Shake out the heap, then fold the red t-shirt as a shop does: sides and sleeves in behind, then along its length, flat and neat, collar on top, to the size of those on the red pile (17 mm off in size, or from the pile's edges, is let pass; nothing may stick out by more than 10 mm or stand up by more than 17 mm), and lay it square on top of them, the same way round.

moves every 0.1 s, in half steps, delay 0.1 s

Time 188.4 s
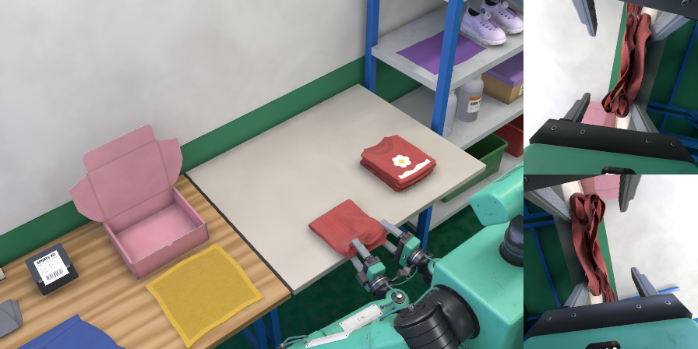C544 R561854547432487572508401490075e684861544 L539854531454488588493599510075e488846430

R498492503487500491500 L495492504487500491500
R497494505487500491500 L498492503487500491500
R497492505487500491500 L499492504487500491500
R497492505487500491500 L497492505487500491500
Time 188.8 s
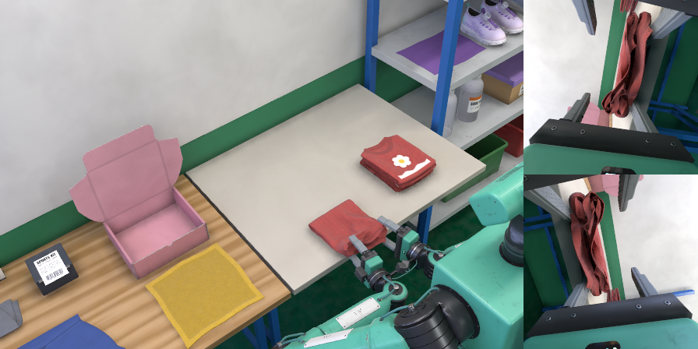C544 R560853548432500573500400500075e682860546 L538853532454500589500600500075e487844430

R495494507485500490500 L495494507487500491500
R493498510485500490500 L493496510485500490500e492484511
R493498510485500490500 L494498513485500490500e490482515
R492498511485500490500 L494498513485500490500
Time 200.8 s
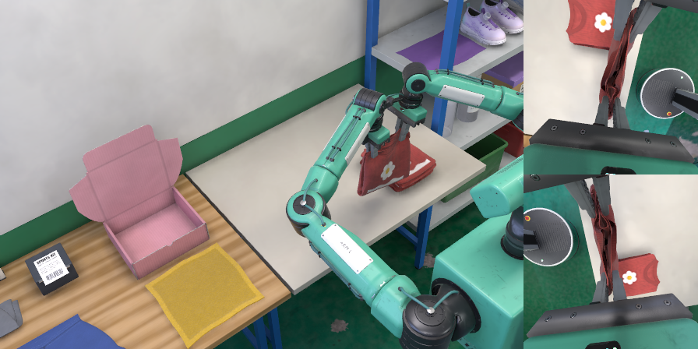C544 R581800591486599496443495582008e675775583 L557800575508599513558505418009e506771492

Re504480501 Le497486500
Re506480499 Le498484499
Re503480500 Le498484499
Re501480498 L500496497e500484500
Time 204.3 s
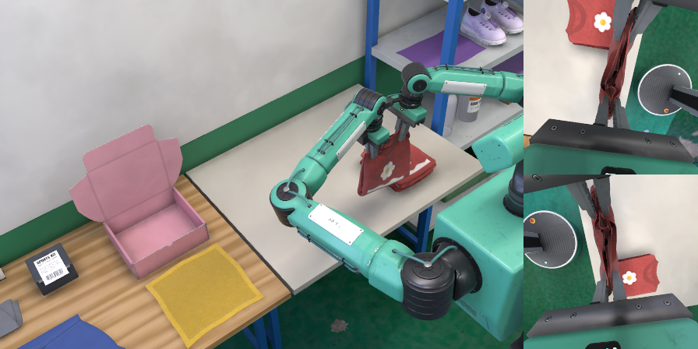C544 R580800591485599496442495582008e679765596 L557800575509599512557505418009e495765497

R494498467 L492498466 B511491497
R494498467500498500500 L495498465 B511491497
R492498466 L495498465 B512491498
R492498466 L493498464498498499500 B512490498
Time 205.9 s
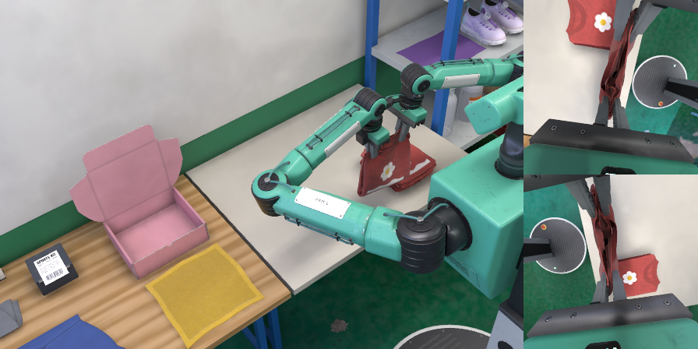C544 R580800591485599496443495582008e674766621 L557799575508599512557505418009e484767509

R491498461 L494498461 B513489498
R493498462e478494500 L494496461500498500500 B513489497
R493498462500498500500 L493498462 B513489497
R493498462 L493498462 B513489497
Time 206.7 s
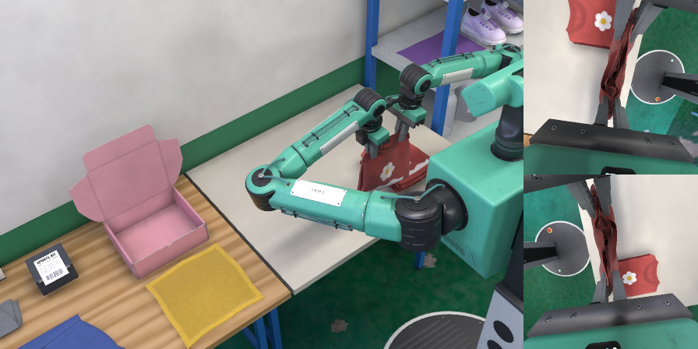C544 R580800591485599497443494582008e668765635 L557800575508599512557505418009e480769515

R495498466 L496498465 B512490498
R494498468 L495498466 B511491498
R493500470500498500500 L495500469 B511491498
R494498468 L495500469 B511491498
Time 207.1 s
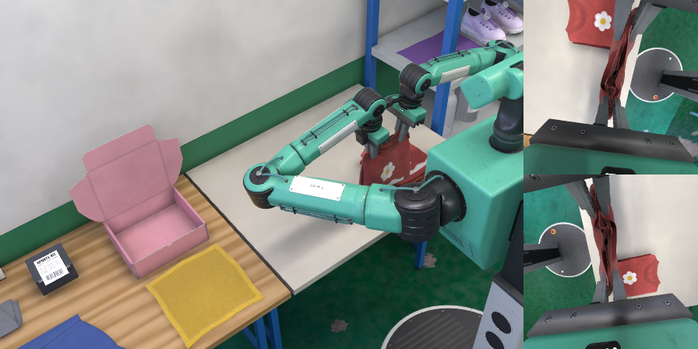C544 R580800591486599496443495582008e663765642 L557800574509599512557505418009e478769518

R497498470 L494498471500498500500 B510492498
R498500473 L496498472 B509492498
R496498472 L497498470 B509492498
R497498475 L498498473 B509493498
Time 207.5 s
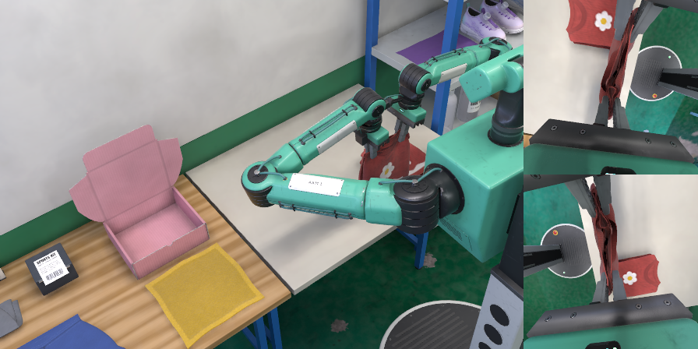C544 R580800591486599496443495582008e661765646 L557800574508599512558505419009e477769519

R496498476 L498498476 B509493498
R496498476500498500500 L496500479 B508493498
R498498480 L496498479e492492479 B507494499
R500498481 L499498478e494496483 B507495499
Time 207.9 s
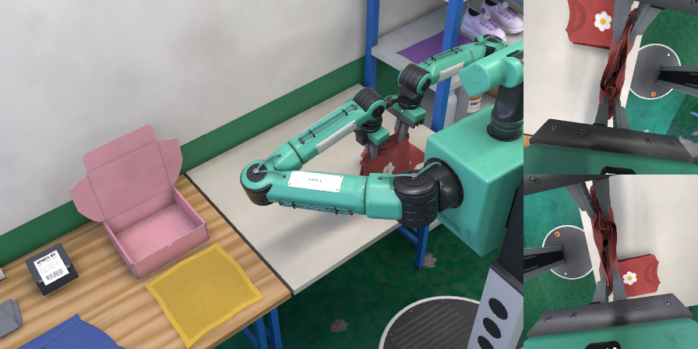C544 R580800591486599496443495582008e658765650 L557800575509599512557505418009e476769521

R498498480 L500498481500498500500e493500484 B506495499
R499500483 L499500483 B505495499
R499498486 L499498486 B505496499
R501498487 L501498487 B505497499
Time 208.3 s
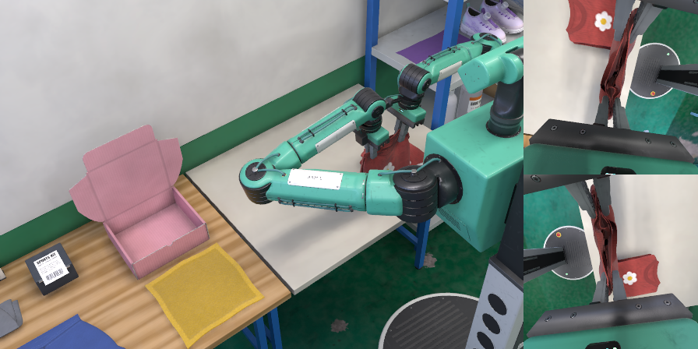C544 R580800591486599496443495582008e656764652 L557800574509599512558505419009e476768521

R499498490 L500498488 B504497499
R499498490 L499498490 B503497499
R501498491 L502498492
L503498495 B502499500
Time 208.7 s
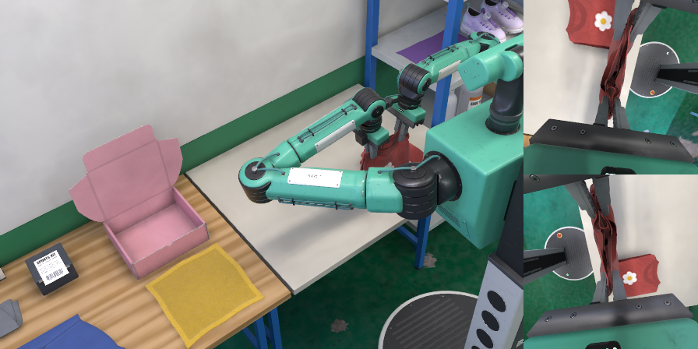C544 R580800591486599496443495582008e654764654 L557800575509599512558505418009e475768521

R502498497 L501498494
R501498498
hold
hold
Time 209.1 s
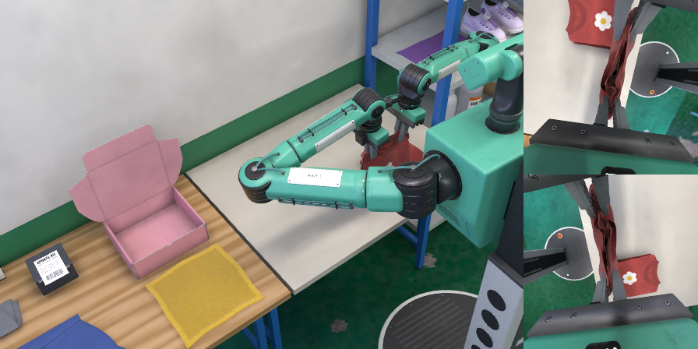C544 R580800591486599496443495582008e654764655 L557800575509599512558505418009e475768521

hold
hold
hold
hold
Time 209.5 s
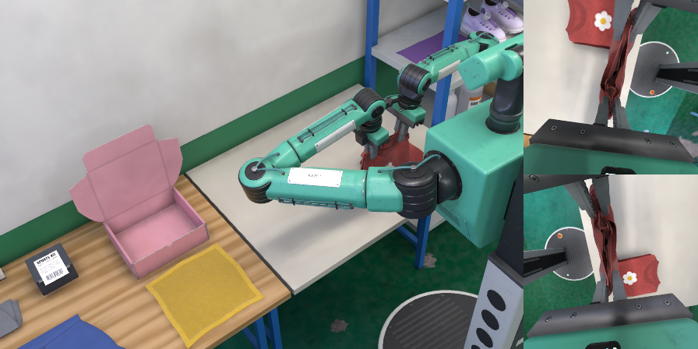C544 R580800591486599496443495582008e653764655 L557800574509599512558505418009e475768521

R528500512 L529500510
R554502522498500499500 L552502521498500499500
R566502529 L565502531
R563502530498500499500 L566502529497500498500
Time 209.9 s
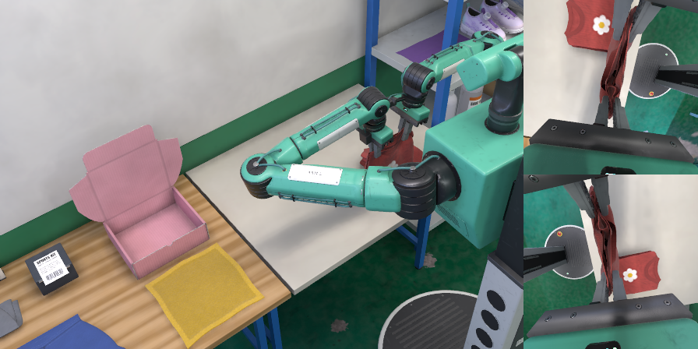C544 R585800593486599496443495582008e660765656 L561800577509599512558505418009e478768529

R561502526 L561500526
R559502525498500499500 L558500524498500499500
R559502525 L559502525498500499500
R559504525498498496500 L559502525
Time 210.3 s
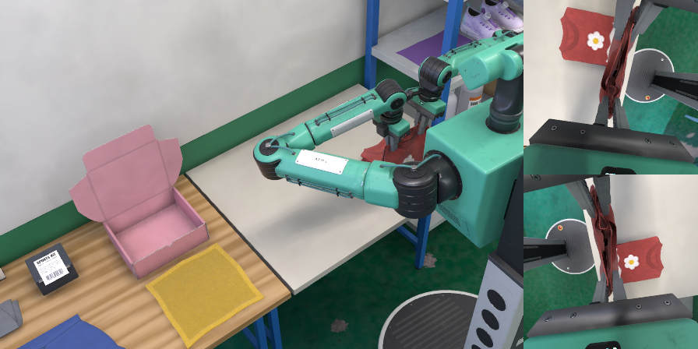C544 R598801600486599495443497582008e677767658 L575801583509599510558503418009e486768546

R548504521 L548504521499500497500
R535506516 L535506516
R526506511 L528506512499500497500
R526506511 L528506512498500499500
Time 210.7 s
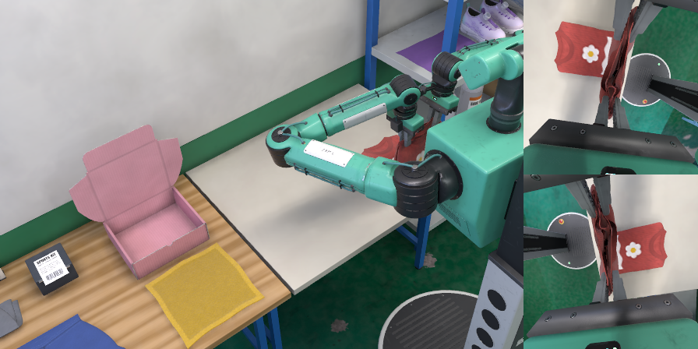C544 R609802605488599493442499581008e691768657 L585802588510599509558502418009e493769557

R528506512498502499500 L528506512498500499500
R529506514 L528506512
R529506514 L528506512
R526506511 L526506511498500499500
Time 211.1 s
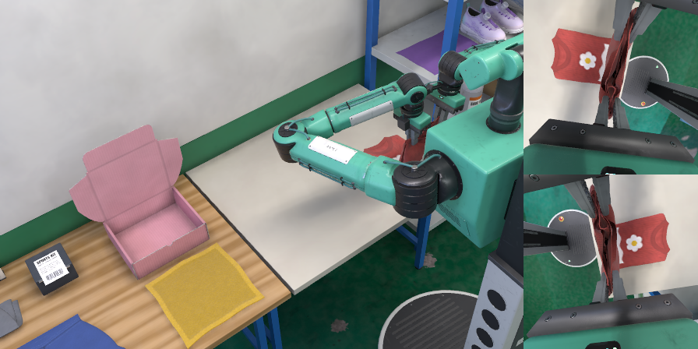C544 R615804608488599492443500582008e700769655 L591804592511599508558501418009e499770563

R515510506 L515510506
R503514502 L503514502
R497516498 L498518499
R497516498 L497518498
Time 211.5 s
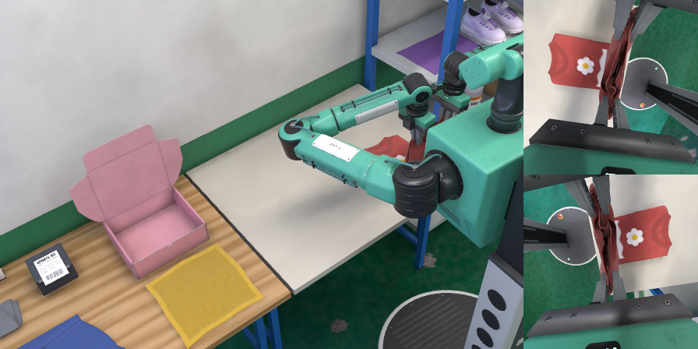C544 R618806610488599492443500582008e706770653 L595806594511599508558500418009e502772565

R499518497 L499518497
R497518501498500499500 L498516499
R491512511494500494500 L489512510494500494500
R483506520489500491500 L483508520487500490500
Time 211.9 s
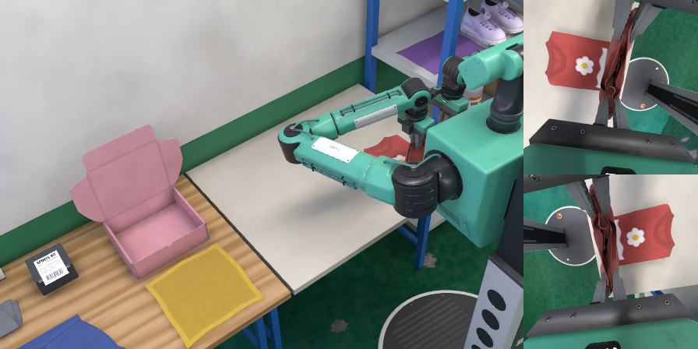C544 R618811611489599491443501582008e706773653 L595811594511599507558499418009e501775564

R479504525485500489500 L478506526485500489500
R479504525485500489500 L479504527485500489500
R480504526484500491500 L480502526485500489500
R480504526484500491500e481500505 L481504524485500489500
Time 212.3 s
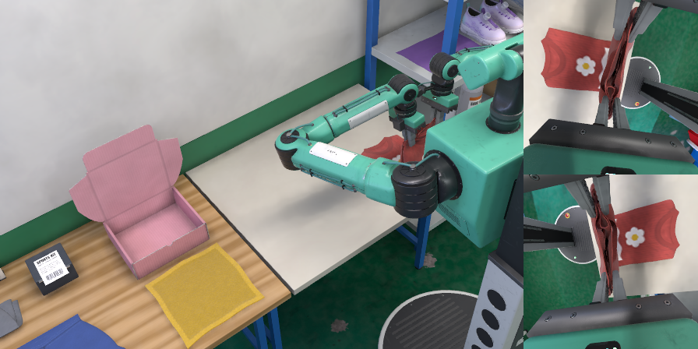C544 R614812616496598482443513581008e703774654 L591812600518598498557487419009e499777561

R482508522487500490500 L483508520487500490500
R484510519489500491500 L484512519489500491500
R484512519491500492500 L484514519489500491500
R486512520491500492500 L485512517489500491500
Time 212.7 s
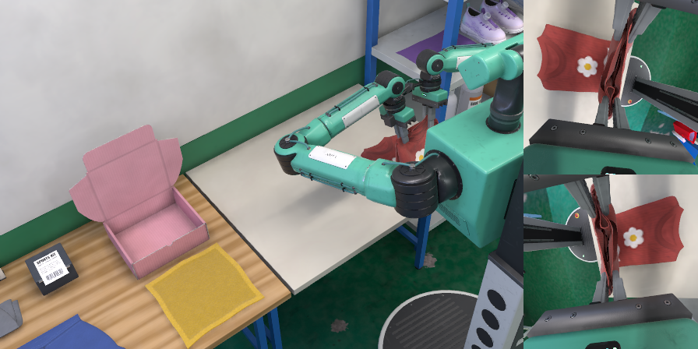C544 R610814622504595470445527579008e697775655 L586815606526596487556474421009e498781559

R485514517491500492500 L484512519488500493500
R484514519488500493500 L484514519488500493500
R484514519488500493500 L485514517489500491500
R486512520491500492500 L485514517491500492500
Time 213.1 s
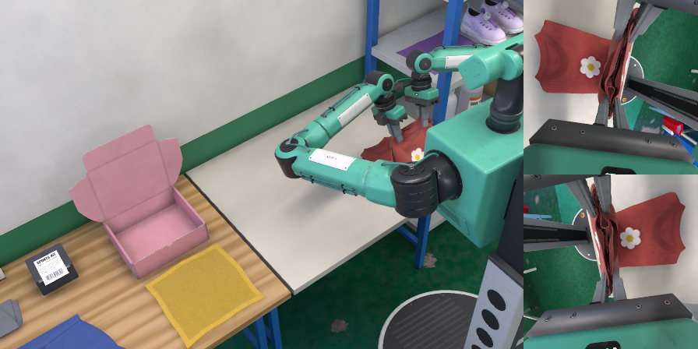C544 R607817626508593464446535577008e694777655 L584817610531593479554465424009e499784559

R487514518492500493500 L485514517490500494500
R486518515492500493500 L488518516491500495500
R486520515492500493500 L488520516492500493500
R486518515491500495500 L486520515492500493500
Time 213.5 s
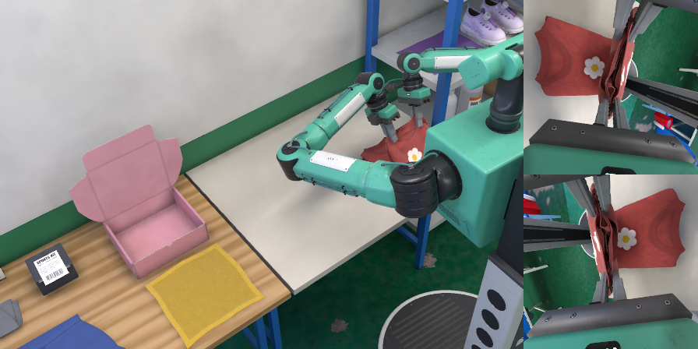C544 R604821630514589457448543574008e689779655 L581821614536589473552457426009e500786560

R486518515491500495500 L485518517491500495500e507506504
R487520518492500493500 L485520517491500495500e509504508
R487520518492500493500 L488520516492500493500
R488518516493500496500 L489518515492500493500
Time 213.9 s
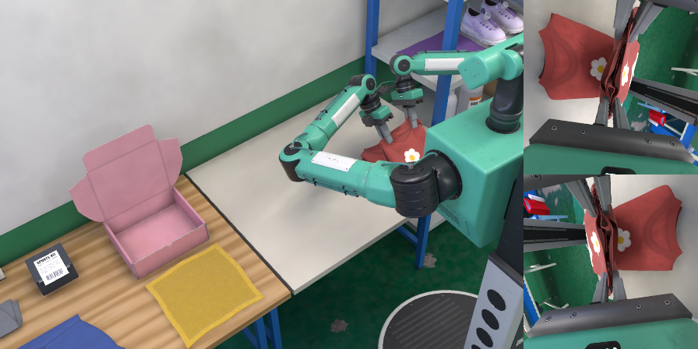C544 R600826635518585450451552570008e682782655 L577827619540585466549449430009e502789561

R488518512493500496500e477500500 L487518514493500496500
R492518509494500494500e476494502 L489518510493500496500
R492518509496500495500e478494501 L492520509493500496500
R492518509495500497500e478494501 L492518509495500497500
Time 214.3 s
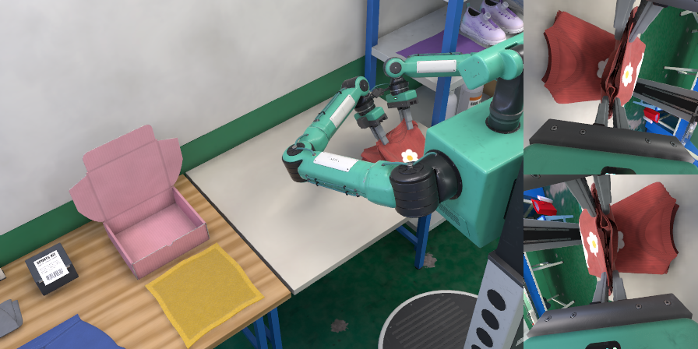C544 R598831638521581446453557567008e678782655 L575831622544581462547443433009e505791562

R492518509495500497500 L492518509496500495500
R492520509495500497500 L493518508496498495500
R490518508495500497500 L492518509495500497500
R492516509496500495500 L492518509495500497500
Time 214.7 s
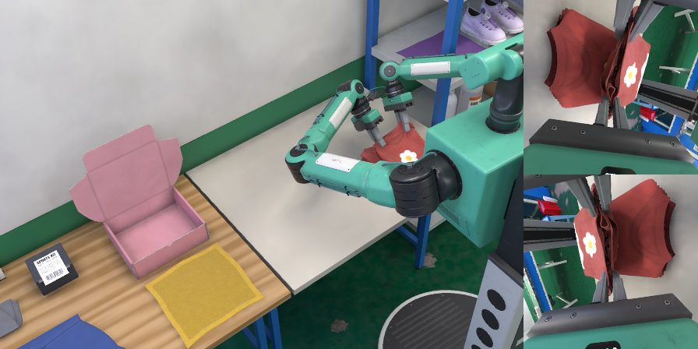C544 R597835640523579443454561565008e675782655 L573835624546579459546440435009e506793563

R497510505
L498502499498500499500
hold
hold
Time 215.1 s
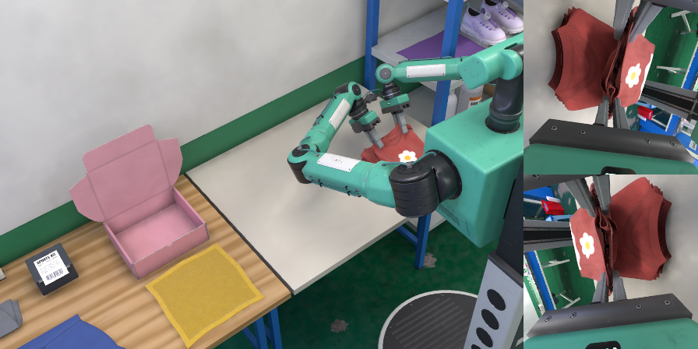C544 R596838642525577441455563564008e673784654 L572838626547577457545437437009e508794564

hold
hold
R498498499
R497498501 L498498499
hold
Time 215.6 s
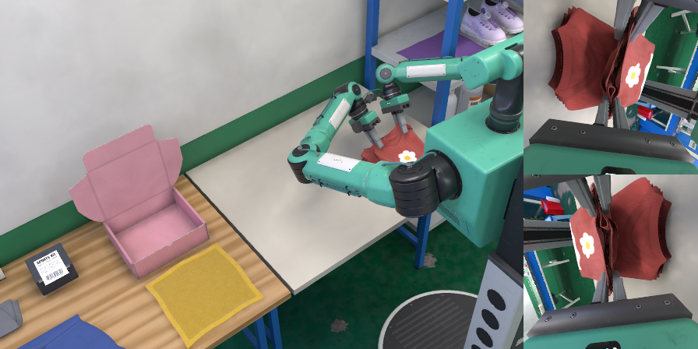C544 R596838642525577441455563564008e672784654 L572838626547577457545437437009e508794564

hold
hold
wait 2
R497504501498500499500 L497502501498500499500
R496508502497500498500 L495508504497500498500
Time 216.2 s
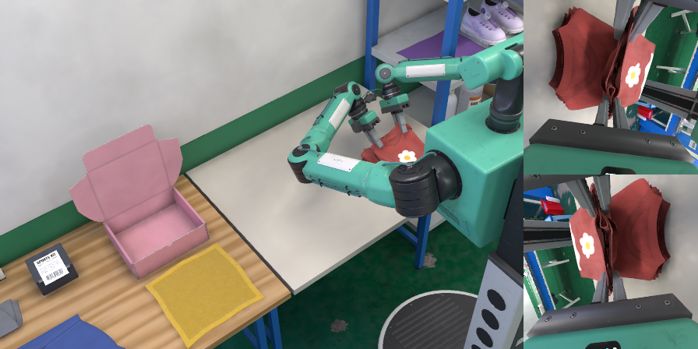C544 R595838642525577441455563563008e672784654 L572838626547577457545437437009e508794564

R494510503497500498500 L495510504498500496500
R494508503 L495508504498500496500
R495508504498500499500 L494508503497500498500
R495508504497500498500 L495508501
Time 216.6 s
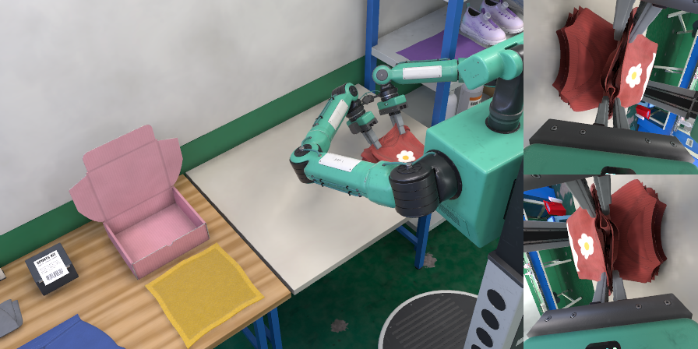C544 R594840644526576440456565562008e670785654 L571840627549575455544435438009e509795565

R495508504497500498500e480498498 L496508502497500498500
R496508502e478492501 L495508504
R495508504499500497500e479490500 L495510504
R494508503e478492499 L495508501498500499500
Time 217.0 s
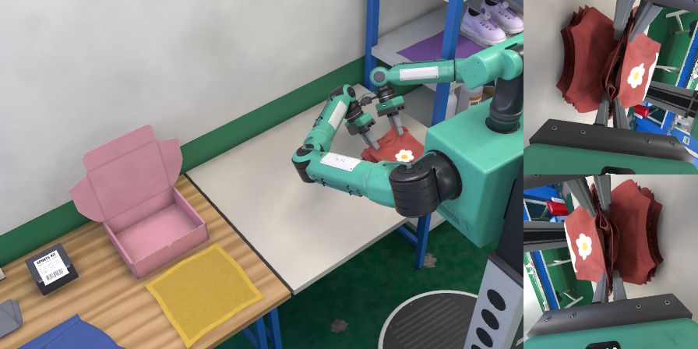C544 R593843645527574438457567561008e666784654 L569842629549574454543433439009e511796566

R494508503e480498498 L495508501
R496508502498500499500e481506496 L494508503
R495508504e481506496 L495508504498500499500
R495508504 L496508502
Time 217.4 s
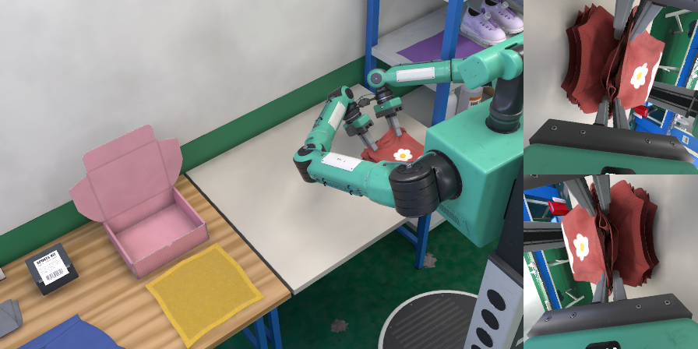C544 R592844646528573437458568560008e664784653 L568844630550573453543432440009e512796566

L497504501
hold
hold
hold
L501500498
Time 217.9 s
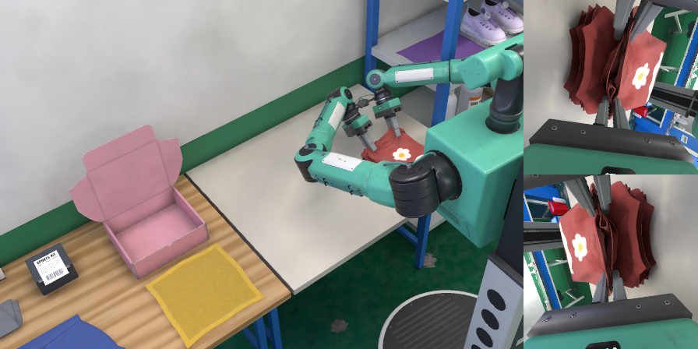C544 R591845647528573437458568560008e662784653 L568845630550573453542432440009e513796567

L501500498500500500508
R500496496 L502498497
R501496494500500500507 L501494494500500500510
R503494495 L502494492500500500504
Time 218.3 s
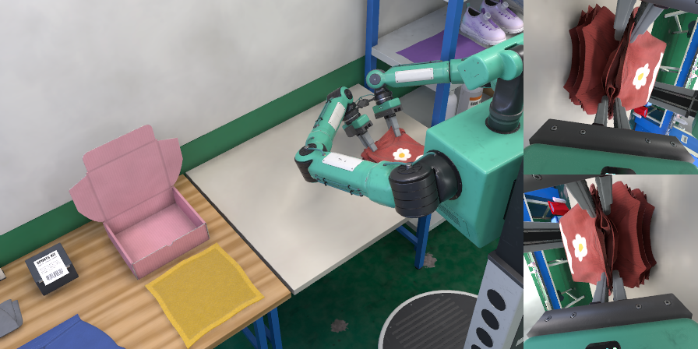C544 R591845646528573437458568560008e663784653 L568845630550573453543432440021e513796567

R503494495500500500514 L504494493
R503494495 L503494495501500498503
R504494493500500500508 L503494495501500498515
R504492493 L504494493500500500500
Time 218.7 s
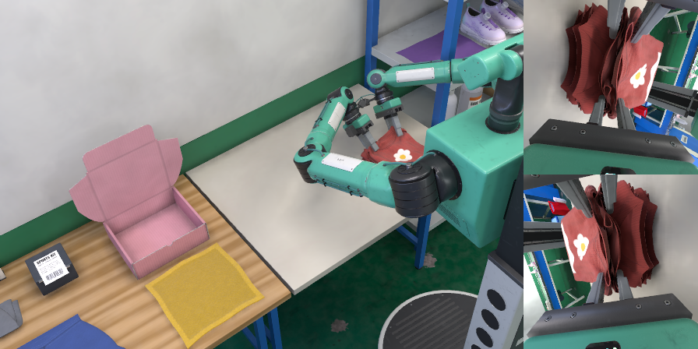C544 R592844646528573437458568560030e663784653 L568844629550572453542432440030e512796566

L503494495
R500496496
R499498497
R496498502 L496498502
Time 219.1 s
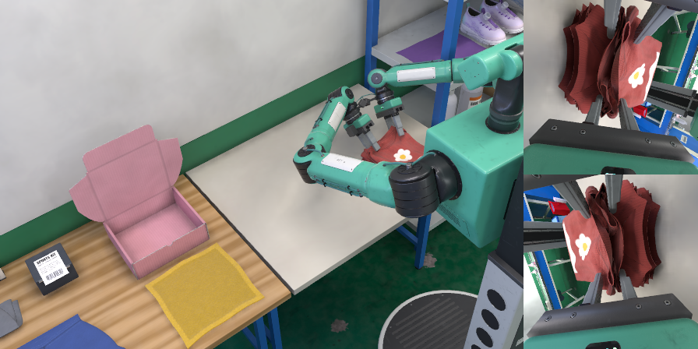C544 R592844645528573437458568560030e664784654 L569844629550572453542432440030e512796566

R492498509 L492496509
R490496513 L490496513502500501500
R489498515502500501500 L490498513
R490498513 L490498513
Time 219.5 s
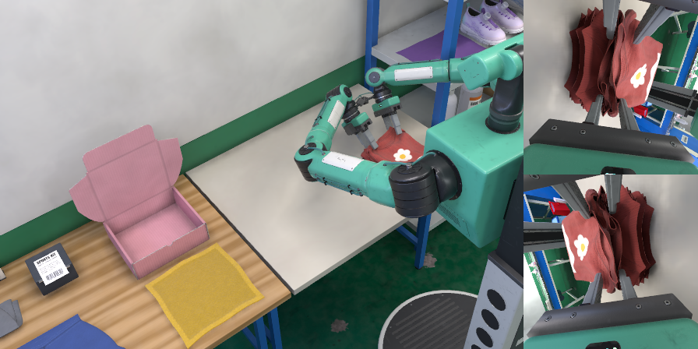C544 R590844648527573437457568560030e661784653 L567844632550573453542432440030e513795568

R490498513 L490498513
R490498513502500501500 L490498513502500501500
R490498513 L490498513
R490496513 L490498513
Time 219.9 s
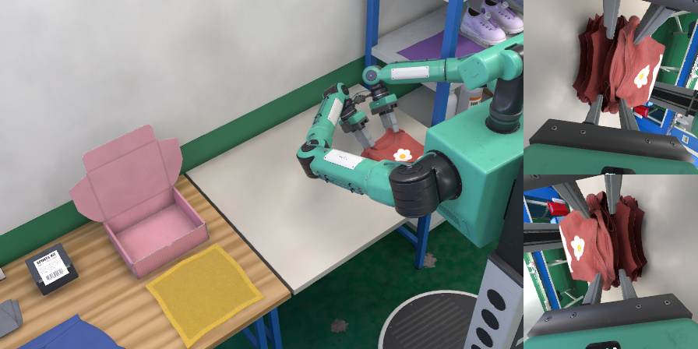C544 R588844651527573438457567560030e659783653 L565844635550573453543433440030e515795569

R490496513502500501500 L488498512502500501500e512486514
R489498515503500502500 L487498514503500502500
R485496517505500503500 L485496517505500503500
R484496519505500503500 L486496520504500505500
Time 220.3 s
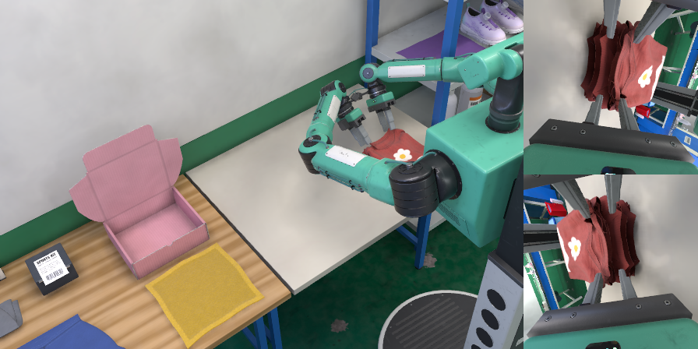C544 R585844655526574439457566561030e655783652 L562844638549574454543434439030e517792571

R486496520505500503500 L486494520506500506500
R487496518505500503500 L484496519507500504500
R487492518507500504500 L485494517507500504500
R488482512510500506500 L490482513509500505500
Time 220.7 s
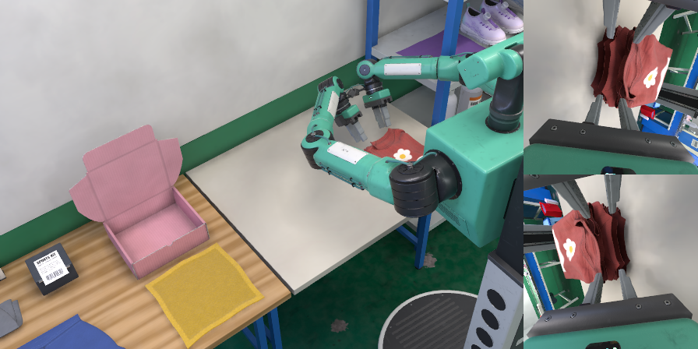C544 R582843659524577441455563564030e651781651 L559843643547578458545438436030e519790574

R494470506511500509500e508474510 L496468507511500509500
R498460503513500510500e516474512 L496462502513500510500
R498460503513500510500e517476510 L496462502513500510500
R495462504513500510500 L495462504512500507500
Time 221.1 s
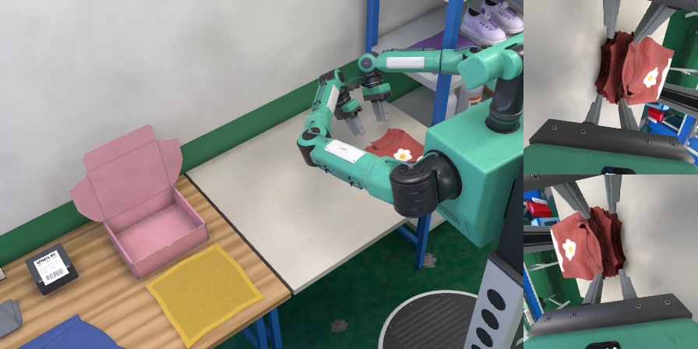C544 R581837661520583448451554569030e654777653 L557837645542584464549446431030e516786573

R495466504512500507500 L496464502512500507500
R497476501507500504500 L497478501
hold
L501498498
